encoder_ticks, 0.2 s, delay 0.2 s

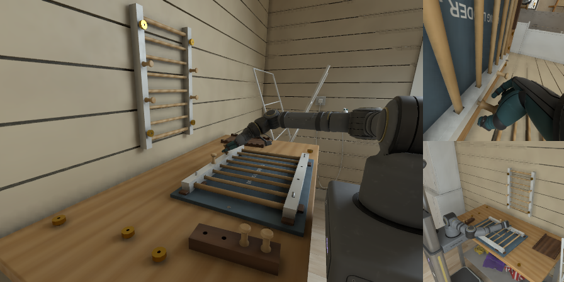R joints 91 97 88 76 -38 56 -141, 533 -283 71, 81 -8 -58, 9 100 -2, 29, tips 13 11 105, 13 68 105, 5 37 62. Torso joints 575. Base. Camera 216 474 309, 45 -86 -24, -89 -46 0
3085,3151,3051,2909,1611,2681,438,29,13,11,105,13,68,105,5,37,62,575,0,0,2048

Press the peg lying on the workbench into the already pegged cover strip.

3105,3145,3050,2933,1612,2680,444,30,13,10,105,13,68,105,5,36,63,575,0,0,2048
